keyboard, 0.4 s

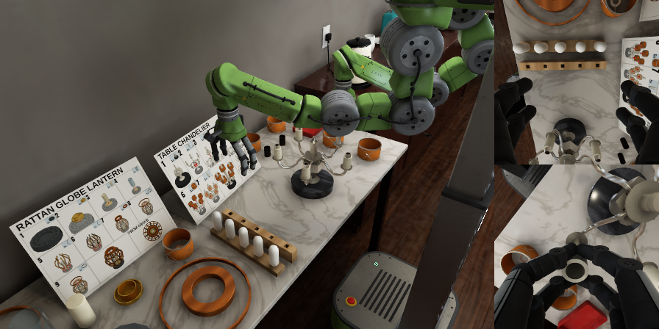R 305 689 1182, 0 100 -4, -100 -1 -8, 0, tips 20 -5 146, 18 7 146, -18 3 144, -18 -5 145. L -87 596 847, 0 100 0, -72 0 69, 100, tips 18 58 147, 18 -58 147, -18 -58 147, -18 58 147. Base. Camera 923, -5 58 81, 100 8 0

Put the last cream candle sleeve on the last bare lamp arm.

R> f8
